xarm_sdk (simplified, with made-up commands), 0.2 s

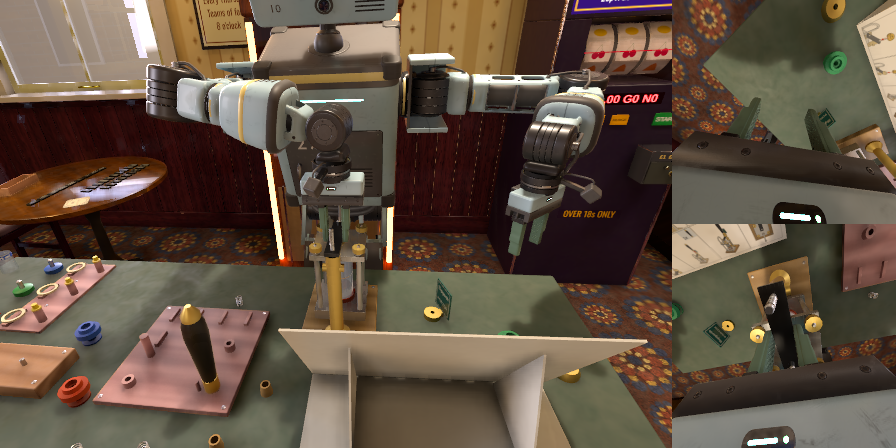R 437 45 996, 0 0 -100, -1 -100 0, 27. L 368 427 944, 0 0 -100, 65 -76 0, 62. Base. Camera 1042 137 1346, -87 -13 -47, -12 99 -5
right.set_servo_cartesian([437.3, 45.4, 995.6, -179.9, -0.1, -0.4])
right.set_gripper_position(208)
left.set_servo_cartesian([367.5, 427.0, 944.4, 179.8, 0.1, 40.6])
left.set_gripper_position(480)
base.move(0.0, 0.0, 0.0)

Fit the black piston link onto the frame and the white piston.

right.set_servo_cartesian([437.2, 45.4, 991.7, -179.8, -0.3, -0.2])
right.set_gripper_position(0)
left.set_servo_cartesian([406.5, 439.5, 915.7, 179.8, 0.1, 54.5])
